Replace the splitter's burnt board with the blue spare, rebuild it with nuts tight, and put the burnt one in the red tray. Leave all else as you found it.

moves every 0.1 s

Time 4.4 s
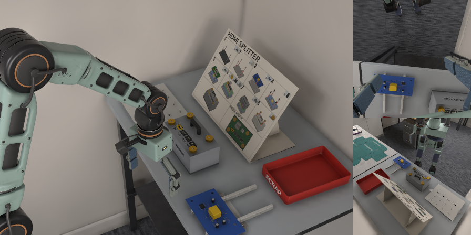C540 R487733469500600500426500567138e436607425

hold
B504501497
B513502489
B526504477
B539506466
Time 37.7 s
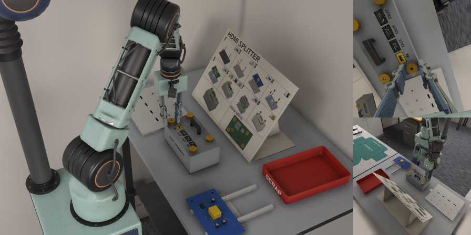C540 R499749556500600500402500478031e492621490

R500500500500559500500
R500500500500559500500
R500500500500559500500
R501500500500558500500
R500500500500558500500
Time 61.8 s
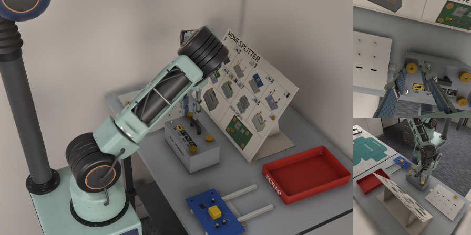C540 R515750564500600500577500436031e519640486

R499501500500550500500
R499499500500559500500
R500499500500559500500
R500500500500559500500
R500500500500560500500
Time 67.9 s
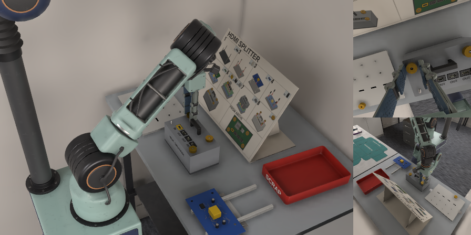C540 R515750564500600500532500405031e513636488

R499500500500559501500
R500500500500558500500e485491507
R500499501500558500500
R500500500500559500500
R500500500500559500500
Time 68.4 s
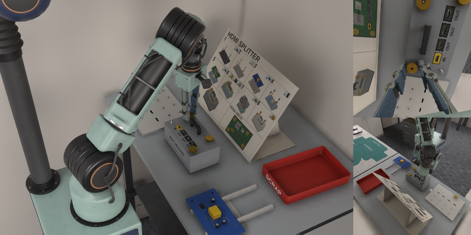C540 R515750564500600500438500422031e504631492

R499500500500559500500
R500500501500559501500
R500500501500559501500
R501500500500560500500
R500500500500558500500
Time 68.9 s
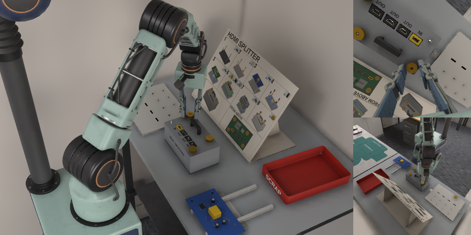C540 R515750564500600500406500534031e495627496

R500500500500559500500
R501500500500559500500
R500500500500559501500
R500500500500559501500
R500500500500558500500e487499507
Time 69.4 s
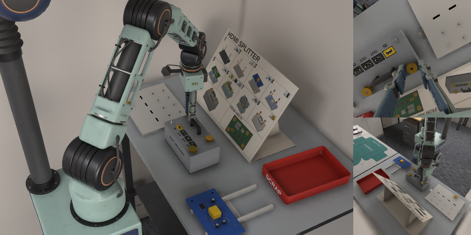C540 R515750564500600500490500599031e486626501

R500500500500559500500
R500500499500559500500
R500500499500558500500
R500500500500559500500
R500500500500555501488
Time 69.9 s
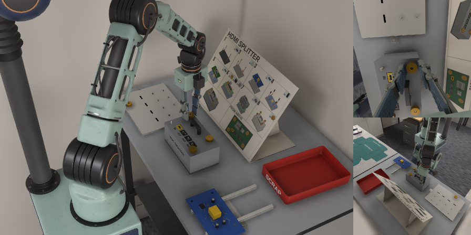C540 R515749564500600500585500553031e477626505

R500500500500534500500
R500500500500512500500
hold
R501500500500495500500
R501500500500474499500
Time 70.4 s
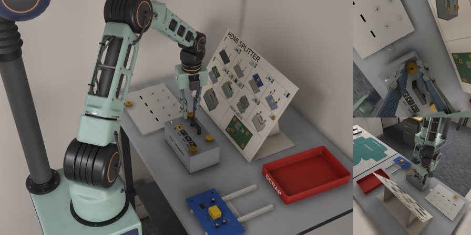C540 R515749564500600500597500524024e475626506

R501500500500453499500
R501500500500443500500
R501500500500441500500
R500500500500441499500
R500500500500442499500
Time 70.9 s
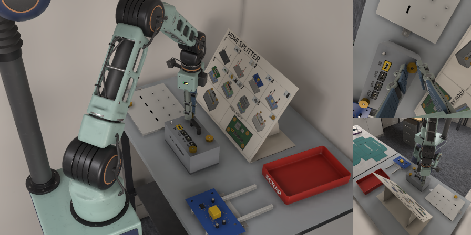C540 R515749564500600500527500596023e483626502

R500500500500442500500
R500500500500441500500
R500500500500440500500
R500500500500441500500
R500500500500441500500
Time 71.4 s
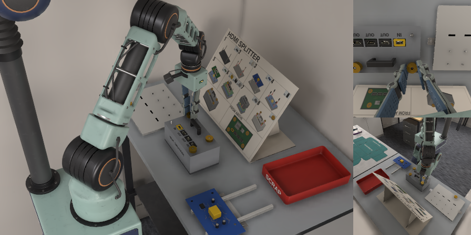C540 R515749564500600500425500566023e492626498

R500500500500442500500e520505491
R500500500500442500500
R499500500500442500500
R499500500500440499500
R500500500500441499500
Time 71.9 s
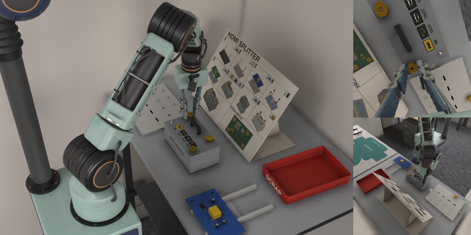C540 R515749564500600500404500472023e501629493

R500500500500441500500
R500500499500441500500
R500500499500441500500
R500500499500441500500
R500500499500441500500
